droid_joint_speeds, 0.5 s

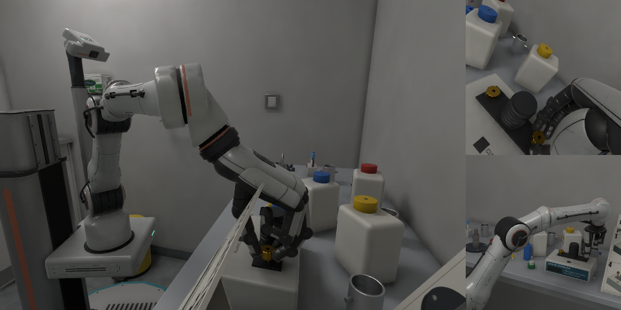R joints 52 27 62 7 80 -77, 565 -464 967, 0 1 -100, 100 -6 0, 17, tips 21 45 177, 34 85 178, 8 82 177, -14 57 87, -30 57 78. Torso joints 293. Base. Camera 488 -845 1224, 4 97 -23, 100 -4 0

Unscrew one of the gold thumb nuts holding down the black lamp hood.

[-0.01, 0.00, -0.05, -0.03, 0.04, 0.01, 0.98, 0.001, 0.002, -0.001, -0.001, -0.002, -0.001, 0.000, 0.000, 0.000, -0.002, 0.003, -0.010, -0.002, 0.003, -0.009, 0.000, 0.000, 0.000, 0.000]
